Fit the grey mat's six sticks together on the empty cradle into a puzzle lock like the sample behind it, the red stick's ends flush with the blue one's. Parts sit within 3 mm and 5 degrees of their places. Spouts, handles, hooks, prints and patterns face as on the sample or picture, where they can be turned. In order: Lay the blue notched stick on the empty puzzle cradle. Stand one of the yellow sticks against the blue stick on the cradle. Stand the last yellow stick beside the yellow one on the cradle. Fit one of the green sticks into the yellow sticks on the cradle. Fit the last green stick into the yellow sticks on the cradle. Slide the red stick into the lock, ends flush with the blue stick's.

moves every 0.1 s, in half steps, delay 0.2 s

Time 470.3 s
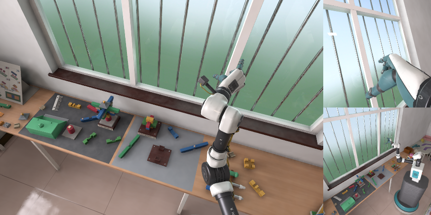C550 R570630412509531595580441512072t515488623i516605624m506544575r490540566l479539560e562705335

R576416412574526486500
R560420401573522479500
R541428393569520470500
R522438386564516462500
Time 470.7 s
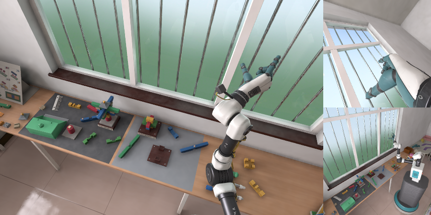C550 R592609396529475592573444461072t515488623i516605624m506544575r490540566l479539560e568712336

R503448387559514455500
R482456392553510449500
R463464402544506445500
R448472412533502441500
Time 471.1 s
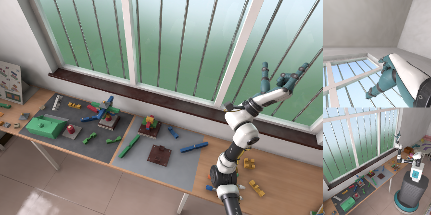C550 R596597376527436572557450435072t515488623i516605624m506544575r490540566l479539560e574718336

R438480427525498438500
R432490442517496436500
R428500457506496435500e529504498
R427508466498496437500
